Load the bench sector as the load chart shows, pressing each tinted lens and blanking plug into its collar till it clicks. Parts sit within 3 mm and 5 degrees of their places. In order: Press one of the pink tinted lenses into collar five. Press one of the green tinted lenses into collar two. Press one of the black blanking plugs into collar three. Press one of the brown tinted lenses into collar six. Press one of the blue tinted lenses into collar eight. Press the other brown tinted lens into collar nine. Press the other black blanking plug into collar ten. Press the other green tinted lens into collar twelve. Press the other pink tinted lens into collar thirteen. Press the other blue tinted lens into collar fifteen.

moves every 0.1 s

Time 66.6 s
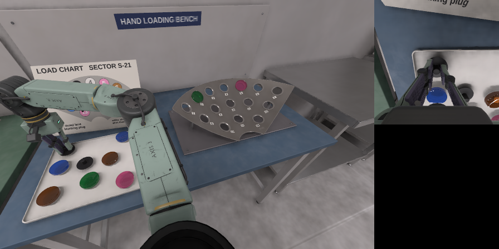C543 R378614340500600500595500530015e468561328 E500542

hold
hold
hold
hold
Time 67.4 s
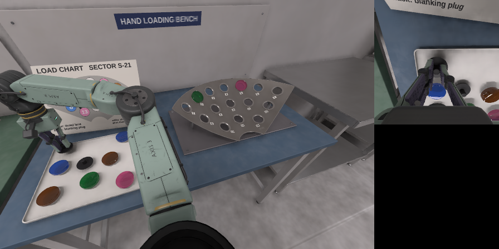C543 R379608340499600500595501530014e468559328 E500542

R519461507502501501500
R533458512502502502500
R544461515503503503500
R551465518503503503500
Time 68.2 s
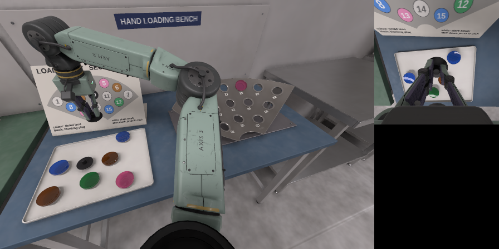C543 R414580353490599510597507522014e506544329 E500542

R558479521505505504500
R558482520505505504500
R559484521505505505500
R559486522504505505500
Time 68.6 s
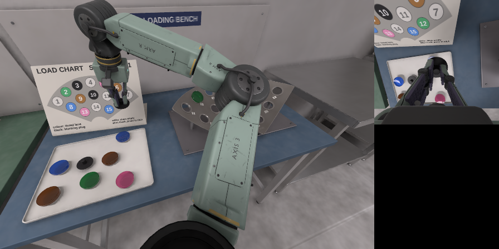C543 R440572362484597519598513516014e530544323 E500542

R559487522505505505500
R558490522505504505500
R560492522505504504500
R561494523505505504500
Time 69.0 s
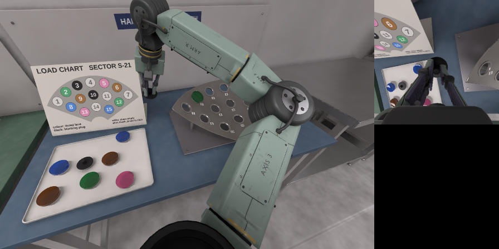C543 R469567372478593528597520510014e550549314 E500542

R560495523505505505500
R558497522505505505500
R559499523505505504500
R561502523505504504500
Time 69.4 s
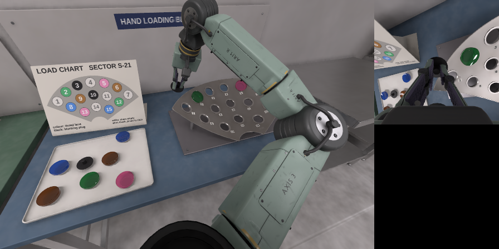C543 R494566382473589536596527505014e564556305 E500542

R559504524505504504500
R559507524504504504500
R557511525504503503500
R554516526504503503500
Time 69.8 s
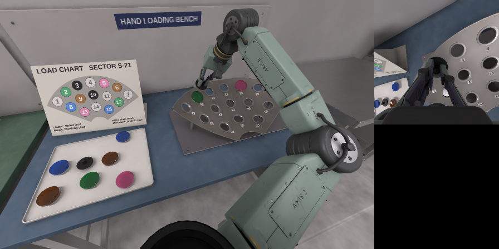C543 R517569392470585542595532503014e572565298 E500542

R547519525503503502500
R531519520502502501500
R516517514501502501500
R504510507501501500500
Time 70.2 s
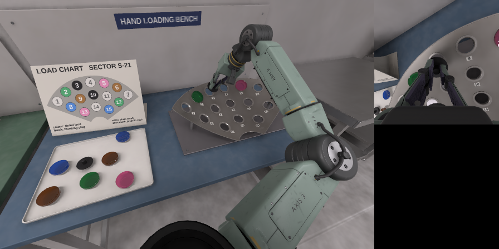C543 R532578401469583546594535501014e574571297 E500542

hold
hold
hold
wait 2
R499504502
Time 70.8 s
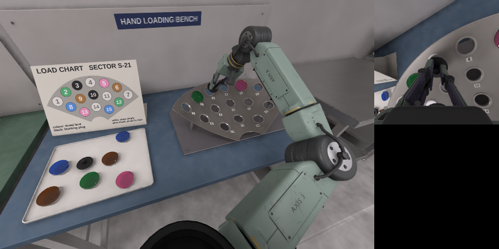C543 R532578401469583546594534501014e574571297 E500542

R497509505
R495512507
R495512507
R496511506
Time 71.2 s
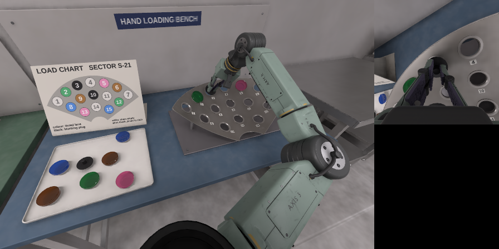C543 R530583404469583546594535501014e573573299 E500542

R496510506
R497508505
R497508504
R497509505
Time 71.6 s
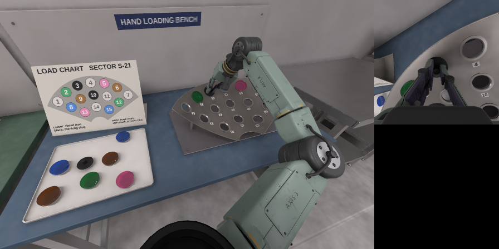C543 R529585405469583547594535501014e573575300 E500542

R497511506
hold
R497509505
R498506503
R500501501
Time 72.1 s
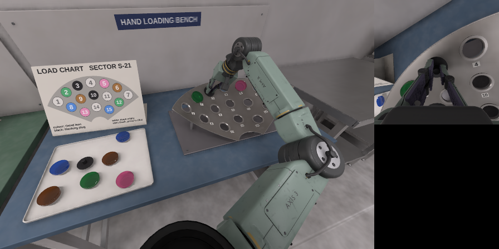C543 R529585405469583546594534501014e573575300 E500542

R500499500
R501498499
hold
hold
R500498499500500500513
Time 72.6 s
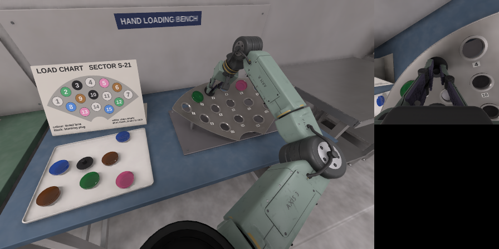C543 R529585405469583546594534501014e573575299 E500542

hold
hold
hold
hold
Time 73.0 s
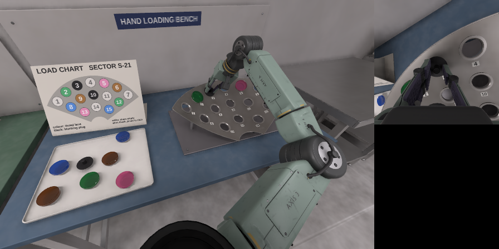C543 R529584405469583546594534501027e573574299 E500542

hold
R502496498
R504489494
R501481485
R491477475499499499500
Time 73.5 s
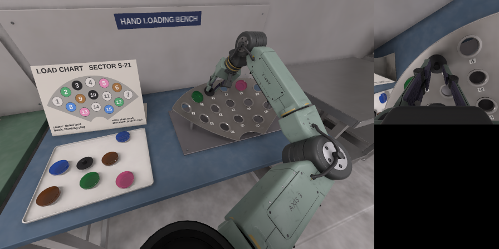C543 R530581403469583546594535501027e574572297 E500542

R477477467498498498540
R464482461497498497540
R454487457496497497540
R451493457495496496540
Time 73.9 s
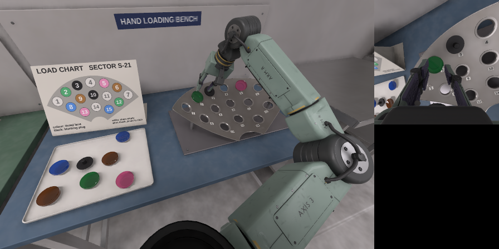C543 R516572385471586543595531503041e575566294 E500542

R450496458495496496533
R449499459495496496500
R449501461495495496500
R448503461494495496500
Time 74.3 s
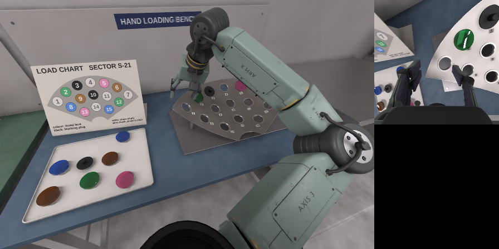C543 R497571370474590536597525506071e572559296 E500542

R448504461494495496500
R446505460494495495500
R449507462494495495500
R448509462494495495500
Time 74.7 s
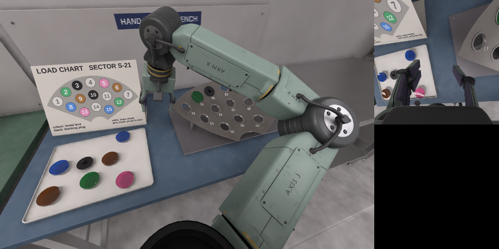C543 R471574350480594526598518512074e562550304 E500542

R449509463494495495500
R447510462494495495500
R448511462494495496500e454493530
R449513463494495496500e449501532
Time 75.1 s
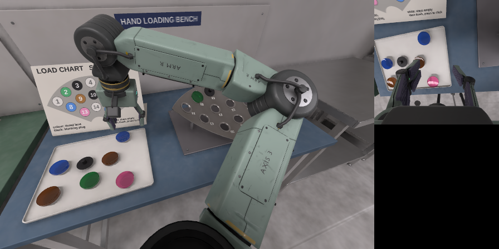C543 R449578334486598517598511517074e545543315 E500542

R449514464495495496500e445498527
R449515464495496495500e441503526
R448516462495496496500e437506523
R449517464495496497500
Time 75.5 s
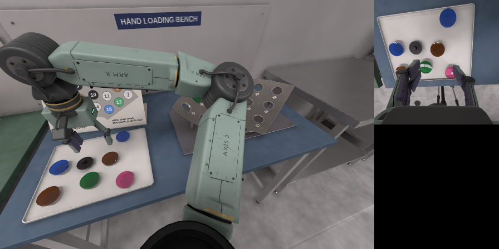C543 R427584318493599509597505523074e519543326 E500542

R449518464496496497500
R449520464496496497500
R451522466496496497500e437517506
R454524468497497498500e440523504
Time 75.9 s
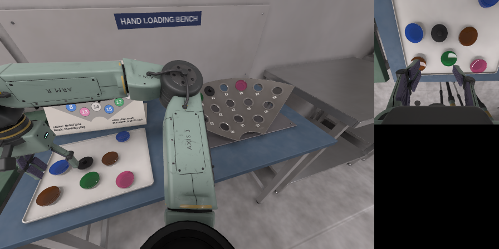C543 R408592305498600504596501527074e492545329 E500542

R461524473498498499500e452517499
R474519482499499500500
R487512492
R495505498499500501500
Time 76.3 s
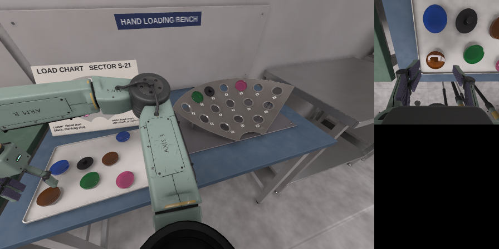C543 R393601294500600501595500530074e476551328 E500542

hold
hold
hold
R500505501
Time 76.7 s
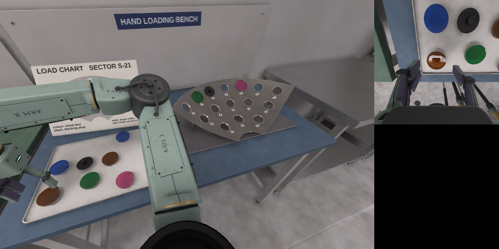C543 R393602294500600500595500530074e476551328 E500542

R500512501
R500521501
R499527500
R500523501
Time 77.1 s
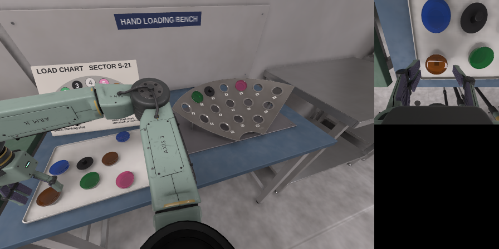C543 R393610295500600500595500530074e476555330 E500542

R500515500
R500508500
hold
hold
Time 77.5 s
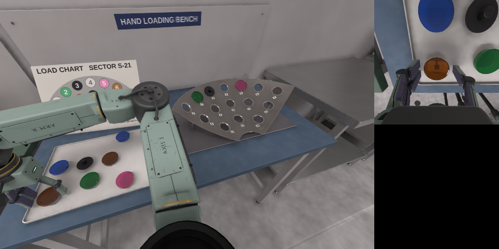C543 R393614294500600500595500530074e476557330 E500542

R500499500500500500460
R500499500500500500460
R500500500500500500460
R500500500500500500460
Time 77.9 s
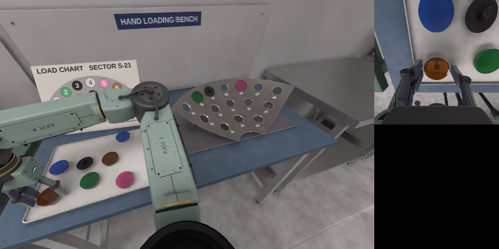C543 R393614294500600500595500530059e476557330 E500542

R500500500500500500460
R500500500500500500490
R500500500500500500490
R500500500500500500490
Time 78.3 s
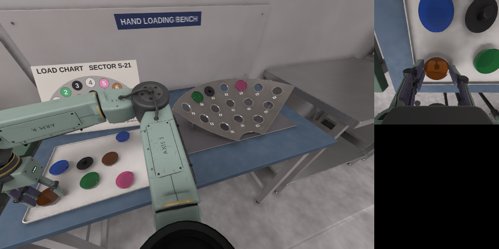C543 R393614294500600500595500530056e476557330 E500542

hold
hold
R500491500
R502481501
R509473504501501500500
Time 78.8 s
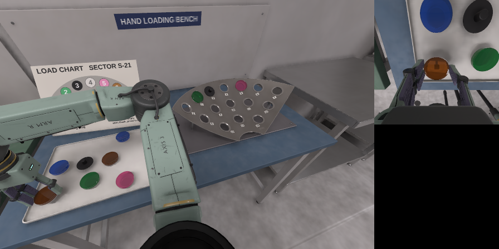C543 R393610295500600500595500530056e477555330 E500542

R520471508502502500500
R535470514502503500500
R548473519502504500500
R553478523503504500500
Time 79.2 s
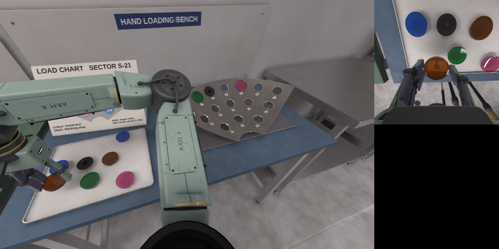C543 R404599299499600503596501527056e492549330 E500542

R555482524504505499500
R556484526504506499500
R556486526504506500500
R558487528504506500500
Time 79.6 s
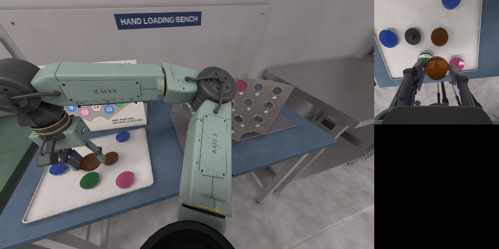C543 R431590311498600510598500518056e518547328 E500542

R557488528505506499500
R557489528505507499500
R555490528505508500500e557496469
R556490530505508500500e556496464
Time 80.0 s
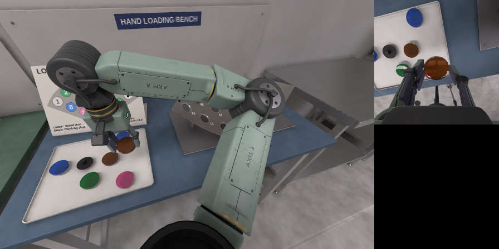C543 R452586321498599516600500510056e543549319 E500542

R557490531506508500500e551501463
R555492530506507500500e546499459
R557493532506508500500e542502459
R557492531506508501500e536504460
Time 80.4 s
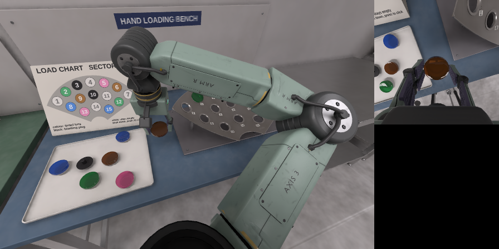C543 R480581337500597525600501497056e564549302 E500542

R556493532506508501500e531501459
R555494533507508500500e524502464
R554494532507508500500
R555494533506508501500
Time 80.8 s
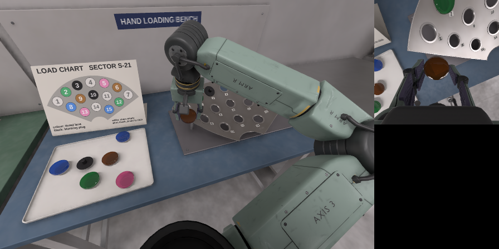C543 R504578350502594533599503485056e576552287 E500542

R555495534506508501500
R555496535506508500500
R554496535506508500500
R553497535506508500500
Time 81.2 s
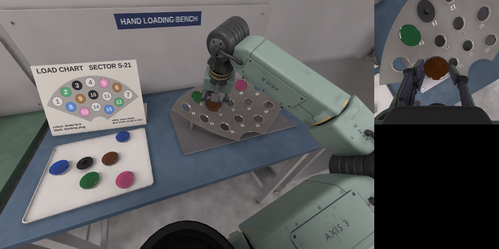C543 R528576365505591540596506474056e581557280 E500542

R553498536506507500500
R554498537506507500500
R553498538506507500500
R553499539506507500500
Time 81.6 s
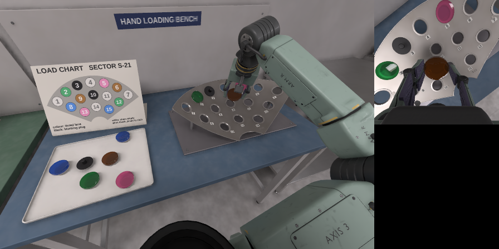C543 R548575378509589546594509466056e582560279 E500542

R550500538506506500500
R551501539505505500500
R550501540505505500500
R549503540504505500500
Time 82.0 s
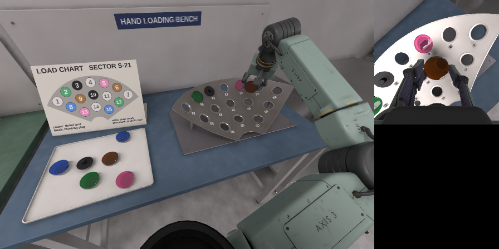C543 R573575396512585551590512458056e579562285 E500542

R544505538504504500500
R531506530503503500500
R518507521502502499500
R507504511502501499500
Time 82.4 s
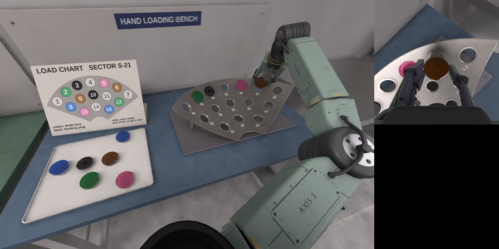C543 R588577408514584553588514455056e575562293 E500542

hold
R499500501
hold
R499502501
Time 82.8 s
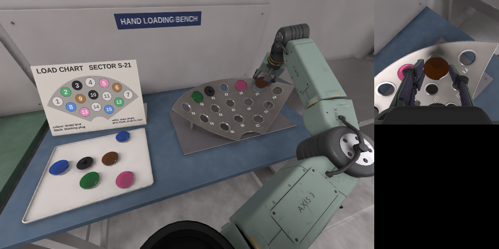C543 R589578410515583554588514454056e575562294 E500542

R500505504
R501508506
R501511508
R502512508
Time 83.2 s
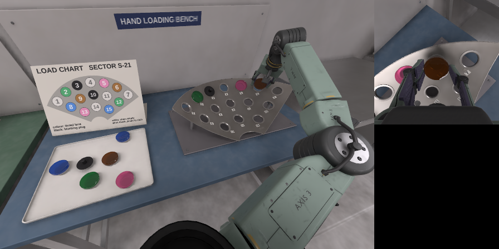C543 R589581412514583554588514454056e574564295 E500542

R502511508
R501510506
R501509505
R502509506
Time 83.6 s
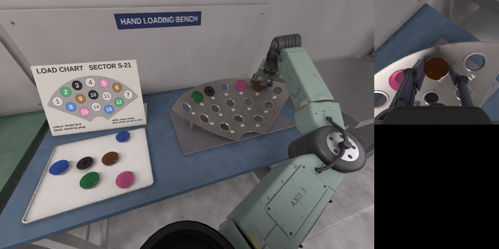C543 R590585415514583554588514454056e573566297 E500542

R501508506
R501510507
hold
R501509506
R500505504
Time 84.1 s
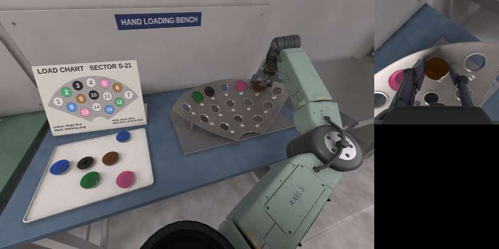C543 R590585415514583554588514454056e573566299 E500542

R500501501
R499499500
R499498499
R499497499
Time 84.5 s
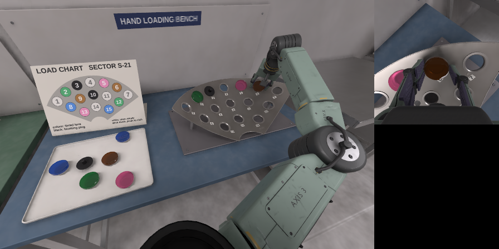C543 R590585414515583554588514454056e573565297 E500542

hold
hold
R499497499500500500513
hold
hold
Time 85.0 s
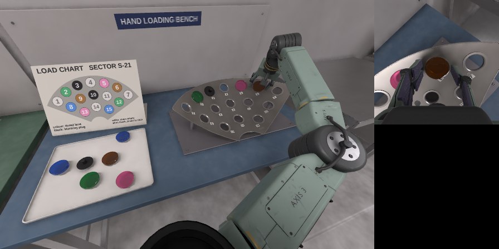C543 R590584414515583554588514454068e573565297 E500542

hold
hold
hold
R499496497
R498489493e502498497
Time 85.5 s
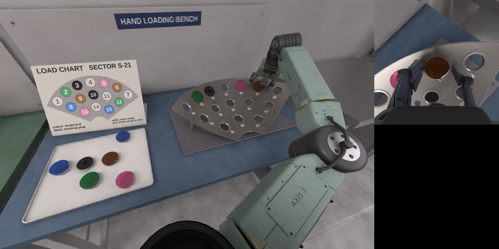C543 R589584414515583554588514454069e573565297 E500542

R490479486499499500500
R476471480498497500500
R462468476496495499505
R453472476495494499500
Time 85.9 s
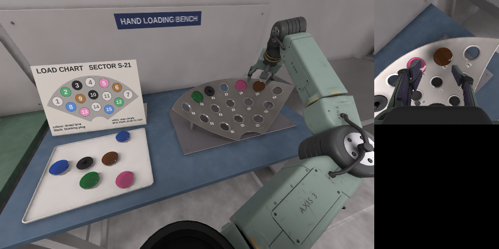C543 R580572406513584552590512457069e575560292 E500542

R445477477495493500500
R442482478494493500500
R442486479493493500500
R439490479493491500500e491490509
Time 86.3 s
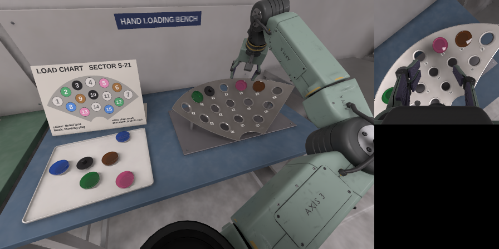C543 R559565398510587548593509465074e573553291 E500542

R438493480493490499500
R438497480492491499500
R438500480492491499500
R437502481492490500500
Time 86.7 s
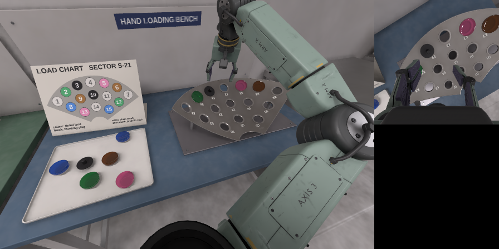C543 R530562387505592538598503478074e568549296 E500542

R438505481492489500500
R438507481492489499500
R439510482492490499500
R440512482492490500500
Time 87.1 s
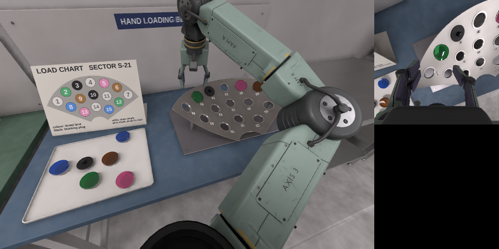C543 R503565379502596528600500493074e560546304 E500542

R440514482492490500500
R441516482492490499500
R441519482492490499500
R442521483493491500500
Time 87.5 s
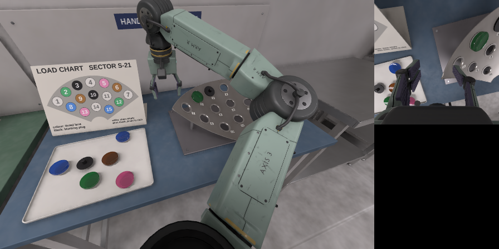C543 R481571372500598519600499506074e548546315 E500542

R442524483493491500500
R443525483494491500500
R444528483494492500500
R446530484494493499500
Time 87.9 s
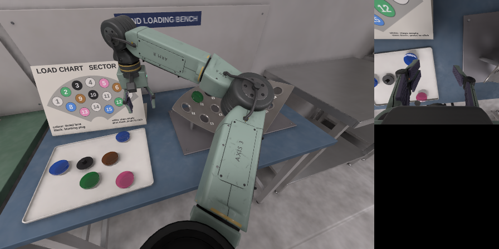C543 R453583364499600508598499521074e532549324 E500542

R449532486495493500500
R452534487496494500500
R461532488497496500500
R475524492498497500500
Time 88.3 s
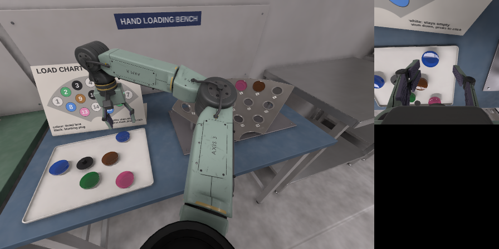C543 R433597358501600501596499529074e517555331 E500542

R488515496
hold
hold
R500499501500500501500
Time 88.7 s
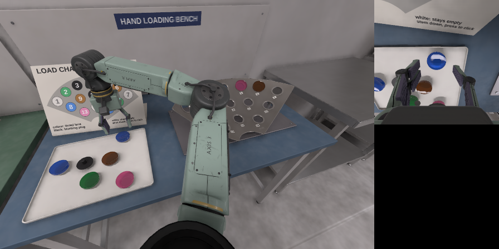C543 R429601357501600500595499530074e514557332 E500542

hold
R500503500
R500509500
R500517500
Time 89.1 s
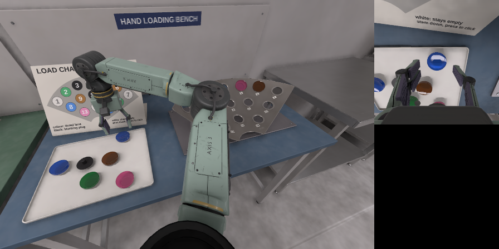C543 R429603357500600500595500530074e515558332 E500542

R500525500
R500525500
R500520500
R500511499
